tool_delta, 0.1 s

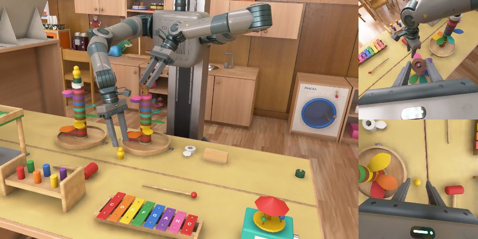R -217 557 1138, 22 97 -13, -49 0 -87, 54. L -127 342 1276, -50 79 -37, -59 0 81, 49. Base. Camera 639, 2 37 93, 100 -4 0

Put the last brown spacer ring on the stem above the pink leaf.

R500500500 L489500513500500500490 B500500500
